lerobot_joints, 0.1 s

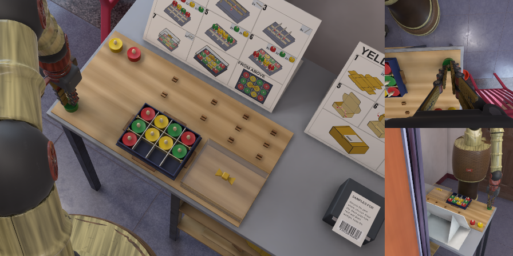R joints -22 34 51 75 -1 19 42, 529 197 48, 0 0 -100, 34 94 0, 9. Torso joints 406. Camera 2 -177 1347, 37 3 -93, 20 -98 5
{"j1.pos": -21.6, "j2.pos": 33.6, "j3.pos": 51.1, "j4.pos": 75.4, "j5.pos": -0.6, "j6.pos": 19.4, "j7.pos": 42.2, "grip.pos": 7, "t1.pos": 406.0}

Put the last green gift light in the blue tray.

{"j1.pos": -21.3, "j2.pos": 30.8, "j3.pos": 51.0, "j4.pos": 77.4, "j5.pos": -0.4, "j6.pos": 20.3, "j7.pos": 41.8, "grip.pos": 4, "t1.pos": 406.0}
